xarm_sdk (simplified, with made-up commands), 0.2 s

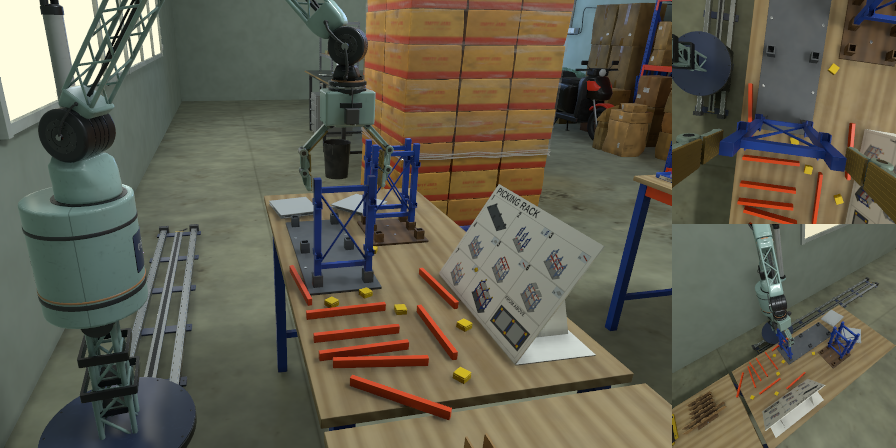R 676 -324 281, 0 0 -100, 100 -9 0, 176. Base. Camera 294 -1469 658, 28 89 -37, 96 -29 1
arm.set_servo_cartesian([676.1, -324.0, 280.7, -180.0, 0.2, 85.0])
arm.set_gripper_position(848)
base.move(0.0, 0.0, 0.0)

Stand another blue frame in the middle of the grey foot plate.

arm.set_servo_cartesian([676.9, -322.1, 305.7, -180.0, 0.2, 85.0])
base.move(0.1, 0.2, 0.0)
